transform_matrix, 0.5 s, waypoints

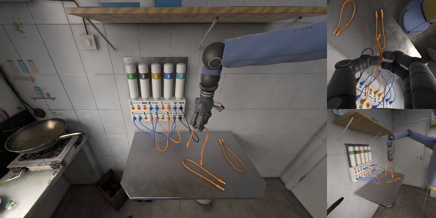R 668 -122 362, 0 -1 -100, -78 63 0, 0, tips 0 -12 158, 15 11 160, -15 9 161. Base. Head 7 31. Camera 146 6 772, 85 11 -51, 13 -99 0
matrix: -0.626 -0.780 0.001 0.668 -0.780 0.626 -0.006 -0.122 0.004 -0.004 -1.000 0.362; gripper: 0.000; thumb: 0.000 -0.012 0.158; index: 0.015 0.011 0.160; middle: -0.015 0.009 0.161
base: 0.000 0.000 0.000
head: 0.130 0.537

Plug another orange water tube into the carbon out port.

matrix: -0.626 -0.780 0.001 0.668 -0.780 0.626 -0.006 -0.123 0.004 -0.004 -1.000 0.362; thumb: 0.000 -0.010 0.157; index: 0.015 0.008 0.159; middle: -0.015 0.006 0.159
head: 0.129 0.538
